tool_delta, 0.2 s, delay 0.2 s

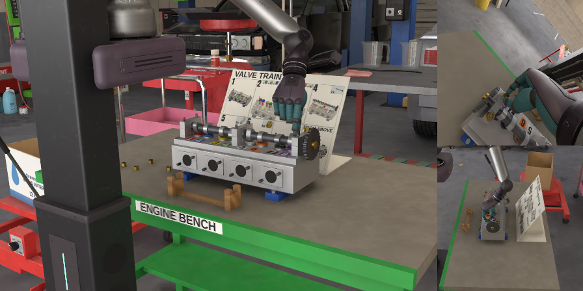R 185 322 1278, 1 100 0, -32 0 -95, 2, tips 15 35 124, 16 59 125, 7 45 62, -10 43 56, -22 42 51. Base. Camera 499, -1 27 96, 100 3 0

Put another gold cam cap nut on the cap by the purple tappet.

R502499499499499557498t503511497i502490497m500500500r500500500l501499501 B500500500
